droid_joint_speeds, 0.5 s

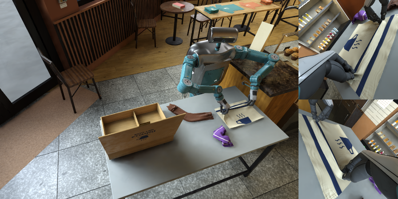R joints 102 39 -108 124 41 -61 76, 488 -88 24, 0 0 -100, 91 42 0, 0, tips 13 37 125, 23 49 125, 5 53 126. L joints 94 58 -100 127 44 -56 58, 489 176 26, 0 0 -100, -91 42 0, 0, tips 14 -39 125, 24 -48 125, 5 -50 126. Torso joints 197. Base. Camera 1227 -977 1162, -67 22 -70, 33 95 -2

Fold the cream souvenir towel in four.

[-0.04, 0.01, -0.01, 0.04, -0.06, -0.03, 0.04, 1.00, 0.000, 0.000, 0.000, 0.000, 0.000, 0.000, 0.000, 0.000, 0.000, -0.04, 0.02, -0.01, 0.04, -0.07, -0.01, 0.04, 0.99, 0.000, 0.000, 0.000, 0.000, 0.000, 0.000, 0.000, 0.000, 0.000, 0.000, 0.000, 0.000, 0.000]
